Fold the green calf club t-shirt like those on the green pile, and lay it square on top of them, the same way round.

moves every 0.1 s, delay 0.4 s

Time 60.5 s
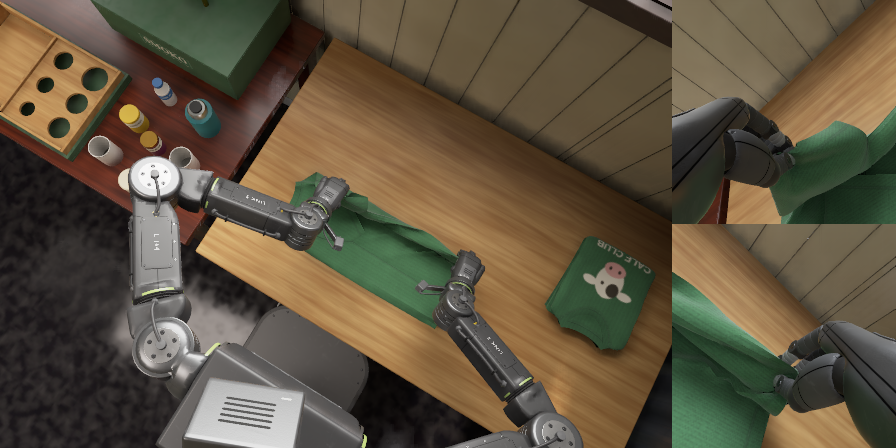C580 R577799278511598518550479584000t514543600i520551606m502549605r490542602l477544592e595731189 L502783314511598518450521416000t513458601i518453605m503454605r489460602l477458592e413728305

R496502492504500498500 L489513482504500498500
R495503492504500498500 L490514482504500498500
R496503494503500498500 L496513481503502497500e489537483
R497503495503500498500 L494512486502501498500e477558467
R497503495 L491511491502500499500e474556464
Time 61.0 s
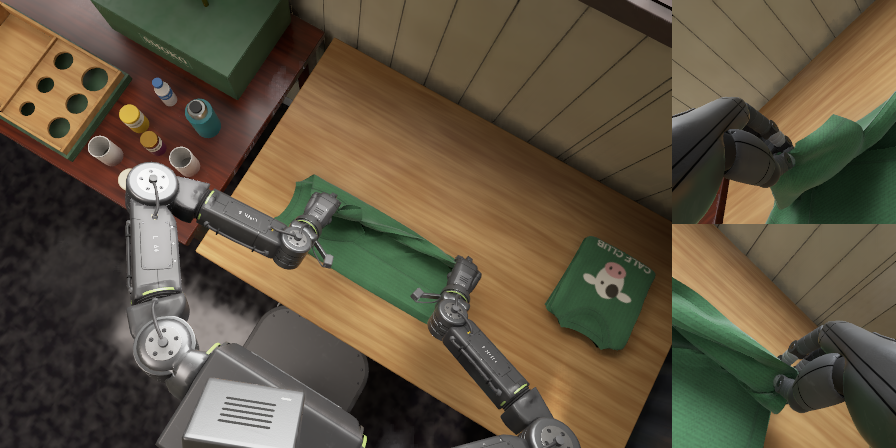C580 R575800275514596523549474583000t514543600i521551606m502549605r490542602l477544592e595733187 L498787307514596523451526417000t513458601i518453605m503454605r489460602l477458592e411732303

R497502495502500499500 L488511494503499499500l500501500e479539470
R496503495503500498500 L490513492504499498500i499520490
R497504494503500498500 L492516489504499498500
R496505494503500498500 L492518488504500498500
R497505494503500498500 L492519488503500498500
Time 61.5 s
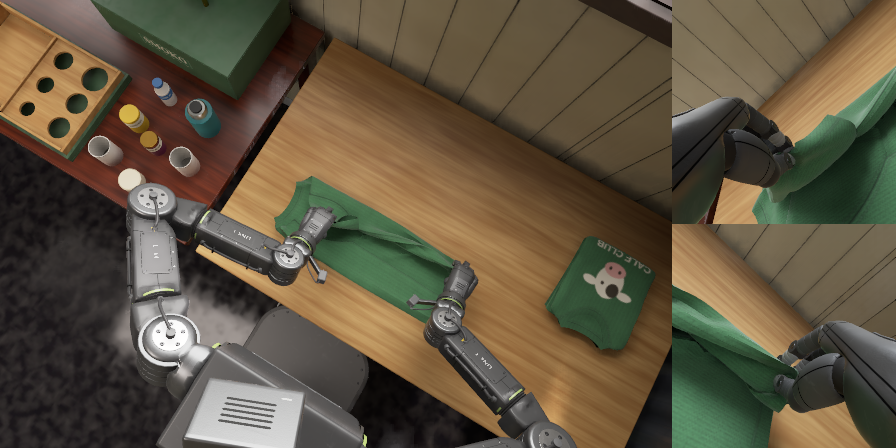C580 R574801273516595527548469582000t514543600i521551606m502549605r490542602l477544592e594735185 L495792301516595526451531418000t513458601i517453605m504454605r489460602l477458592e404750293

R496506494 L493518489
R497505495502500499500 L494516490502500499500
R497504496502500499500 L496512493e496510490
R498503497 L497509495e496510490
hold
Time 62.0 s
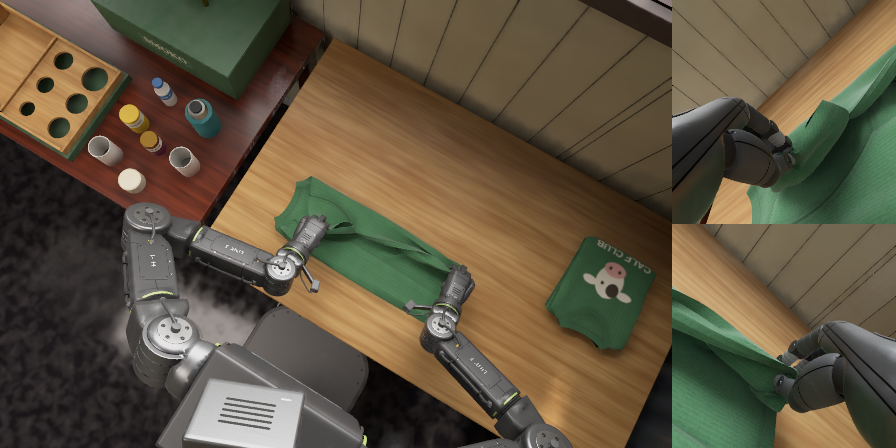C580 R573804271518593531548464580000t514544600i521551606m502549605r490542602l477544592e594737184 L492800297518593531452536420000t513458601i517453605m504454605r489460602l477459592e401755288

hold
R499500499
hold
hold
R500499499
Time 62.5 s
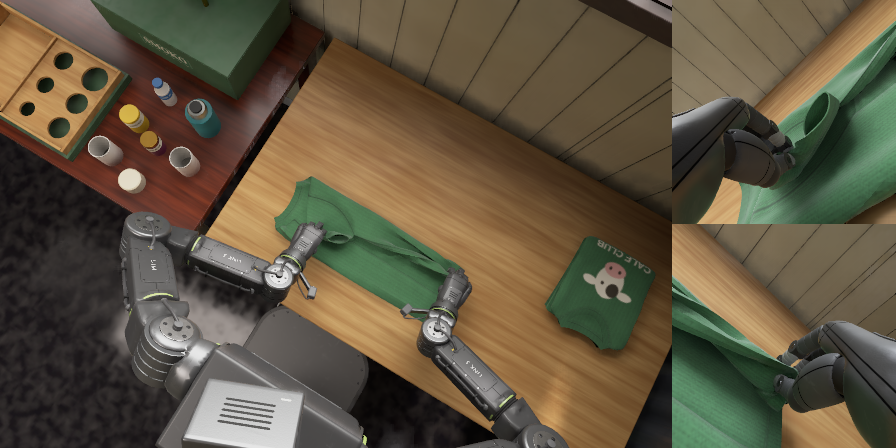C580 R572805270519593532547462580000t514544600i521551606m502549605r490542602l477544592e593739183 L491803295519593532452537420000t513458601i517453605m504454605r489460602l477459592e399758284

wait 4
R498499498499500500500t503519488 L499499498t504478486i499519491l500499500
R497499496498500501500t502510495i496484494m501493497r500503500l500503500 L497499496499500501500t503486493i499513495m500507497r500497500l500497500e497503496
R497499495498500502500t500493502i497495498m501501499r500508500l500507500 L496499495498500501500t501505501i500500499m500498499r500490501l499491500e496504494
R497500494498500502500t499486505i498499499m501502500l500505500 L496499494497500501500t500511503i500498500m500498500r500491500l500494500e496504493
R496500494497500502500t500478505i499505499m501508500r500510500l500510500 L496499494497500502500t500519503i500492500m500492500r500488500l500490500e496504493
R496499493t500484503i499502499m500503500r500503500l500505500 L496499493497500502500t500514503i500497500m500496500r500497500l501496500e497504493
R496499493497500502500t500489501i500506500m500506500r500507500l500507500 L496499494497500502500t500511501i500493500m500493500r500494500l500492500e497505493
